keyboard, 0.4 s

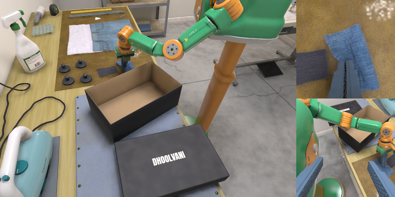R 132 196 880, -7 68 -73, -98 8 17, 80. L -104 565 758, -13 92 37, 95 0 32, 2. Camera 583, 2 73 68, 100 -3 0

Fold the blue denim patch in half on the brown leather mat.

R> d2 L> d26 r18 w8 x2
